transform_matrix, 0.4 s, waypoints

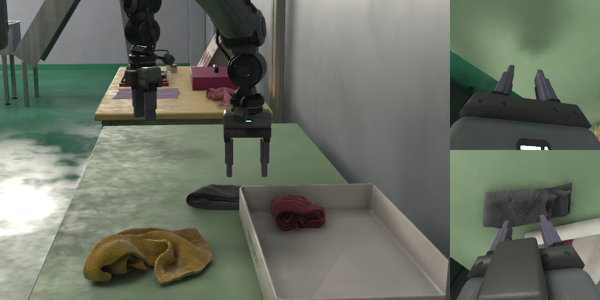R 536 -197 873, 0 0 -100, 95 -32 0, 60. L 422 234 918, 0 0 -100, 31 -95 0, 44. Base. Camera 31 -1506 1260, 32 92 -24, 94 -33 0
right matrix: 0.322 0.947 0.003 0.536 0.947 -0.322 0.000 -0.197 0.001 0.003 -1.000 0.873; gripper: 0.060
left matrix: 0.951 0.309 0.002 0.422 0.309 -0.951 0.001 0.234 0.002 0.000 -1.000 0.918; gripper: 0.044
base: 0.000 0.000 0.000

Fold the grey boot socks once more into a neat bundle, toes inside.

right matrix: 0.330 0.944 0.014 0.456 0.944 -0.330 -0.001 -0.196 0.003 0.014 -1.000 0.902
left matrix: 0.951 0.309 0.001 0.422 0.309 -0.951 0.002 0.234 0.002 -0.001 -1.000 0.917
